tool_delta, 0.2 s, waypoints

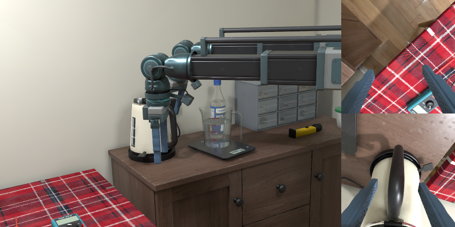R -24 383 1499, -25 94 24, -69 0 -72, 68. L -43 398 1120, 0 100 0, -18 0 -98, 80. Camera 563, -1 25 97, 100 5 0

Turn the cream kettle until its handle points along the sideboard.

R500500499 L500500500
